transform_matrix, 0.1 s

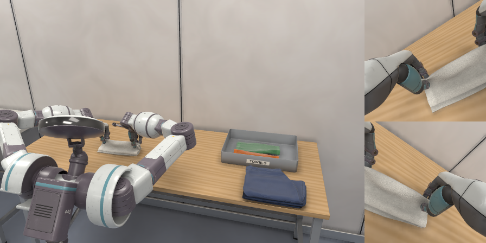R 884 80 852, 1 3 -100, 100 -1 1, 12, tips 22 45 152, 29 76 154, 6 78 154. L 888 304 853, 2 -6 -100, -100 1 -2, 7, tips 22 -46 152, 30 -73 155, 6 -75 154. Base. Camera -790 -738 1799, 88 26 -40, 28 -96 -2
right matrix: 0.009 1.000 0.012 0.884 0.999 -0.009 0.034 0.080 0.034 0.011 -0.999 0.852; gripper: 0.012; thumb: 0.022 0.045 0.152; index: 0.029 0.076 0.154; middle: 0.006 0.078 0.154
left matrix: -0.011 -1.000 0.021 0.888 -0.998 0.010 -0.061 0.304 0.060 -0.021 -0.998 0.853; gripper: 0.007; thumb: 0.022 -0.046 0.152; index: 0.030 -0.073 0.155; middle: 0.006 -0.075 0.154
base: 0.000 0.000 0.000

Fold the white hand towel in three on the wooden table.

right matrix: 0.008 1.000 0.012 0.886 0.999 -0.009 0.034 0.080 0.034 0.012 -0.999 0.845; gripper: 0.000; thumb: 0.024 0.060 0.146; index: 0.029 0.065 0.150; middle: 0.006 0.072 0.152
left matrix: -0.012 -1.000 0.022 0.889 -0.998 0.011 -0.061 0.304 0.061 -0.022 -0.998 0.845; gripper: 0.000; thumb: 0.023 -0.065 0.146; index: 0.029 -0.059 0.150; middle: 0.006 -0.068 0.152
